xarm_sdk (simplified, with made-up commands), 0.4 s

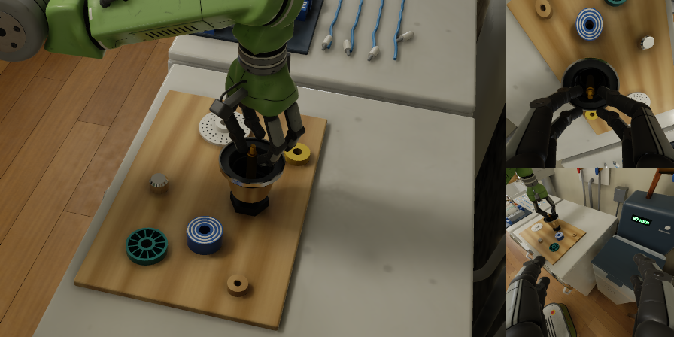R 590 -51 267, 36 70 -61, 85 -52 -10, 126, tips 18 -74 147, 18 74 147, -18 74 147, -18 -74 147. L 597 461 119, 1 7 -100, -99 17 0, 21, tips 18 19 147, 18 -18 147, -18 -18 147, -18 18 147. Base. Camera 944 -181 807, -34 61 -71, 85 53 5
right.set_servo_cartesian([589.9, -50.6, 267.3, -171.0, -51.5, 51.7])
right.set_gripper_position(850)
right.move_thumb(18.4, -73.8, 146.7)
right.move_index(18.4, 73.7, 146.7)
right.move_middle(-18.4, 73.7, 146.7)
right.move_ring(-18.4, -73.7, 146.7)
left.set_servo_cartesian([596.6, 460.7, 119.3, -179.9, 3.9, -99.6])
left.set_gripper_position(139)
left.move_thumb(18.4, 18.5, 146.8)
left.move_index(18.4, -18.1, 146.7)
left.move_middle(-18.4, -18.3, 146.7)
left.move_ring(-18.4, 18.3, 146.6)
base.move(0.0, 0.0, 0.0)

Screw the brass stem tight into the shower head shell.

right.set_servo_cartesian([589.8, -50.7, 267.4, -171.0, -51.5, 51.7])
left.set_servo_cartesian([581.3, 456.6, 118.8, -180.0, 3.8, -44.1])
left.move_thumb(18.4, 18.8, 146.0)
left.move_index(18.4, -18.2, 146.7)
left.move_middle(-18.4, -17.8, 146.7)
left.move_ring(-18.4, 18.4, 146.5)
base.move(0.2, 0.0, 0.0)
